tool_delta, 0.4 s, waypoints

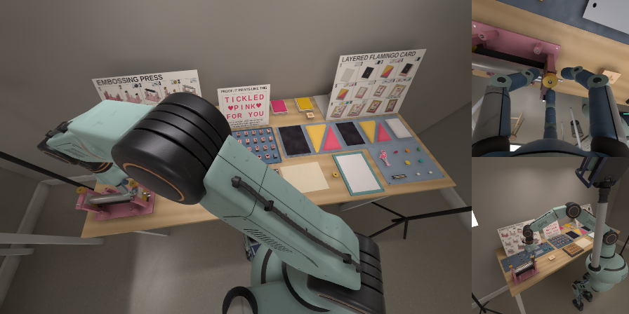R -367 560 198, 0 100 -1, 99 -1 -13, 40, tips 0 -28 147, 24 14 146, -24 14 146. Base. Camera 694, 0 88 48, 100 0 0

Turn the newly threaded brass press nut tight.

R500500498500500489473t500516495i483490493m517490493
